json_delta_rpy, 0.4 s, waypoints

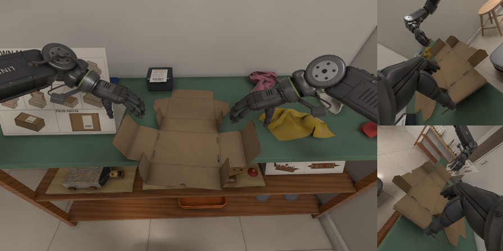R 486 -190 141, 10 13 -99, 9 99 14, 81, tips 13 -10 103, 18 87 105, 3 89 106, -11 90 102, -23 87 86. L 525 176 141, 7 -15 -99, 12 98 -14, 81, tips 12 10 103, 18 -87 105, 3 -90 105, -11 -90 102, -24 -88 86. Base. Head -2 45. Camera 135 -3 489, 70 -2 -71, -3 -100 0

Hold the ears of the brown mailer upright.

{"right": {"position": {"x": -28.5, "y": 20.6, "z": -2.1}, "rotation": {"roll": -2.7, "pitch": -3.9, "yaw": -0.4}, "grip": 0.70, "thumb": {"thumb_x": 0.0, "thumb_y": 17.2, "thumb_z": 1.3}, "index": {"index_x": 0.0, "index_y": -11.6, "index_z": 0.2}, "middle": {"middle_x": 0.0, "middle_y": -14.4, "middle_z": 0.0}, "ring": {"ring_x": 0.1, "ring_y": -16.2, "ring_z": 0.2}, "little": {"little_x": 0.0, "little_y": -9.9, "little_z": 5.1}}, "left": {"position": {"x": 15.2, "y": -74.2, "z": 1.5}, "rotation": {"roll": -0.1, "pitch": -1.5, "yaw": 1.2}, "grip": 0.73, "thumb": {"thumb_x": 0.1, "thumb_y": -14.9, "thumb_z": 0.9}, "index": {"index_x": -0.1, "index_y": 13.9, "index_z": 0.1}, "middle": {"middle_x": 0.0, "middle_y": 15.4, "middle_z": 0.0}, "ring": {"ring_x": 0.0, "ring_y": 16.2, "ring_z": 0.1}, "little": {"little_x": 1.1, "little_y": 8.5, "little_z": 4.3}}, "base": {"forward": 0.1, "left": -0.2, "turn_left": 0.0}, "head": {"pan": 0.1, "tilt": 0.0}}
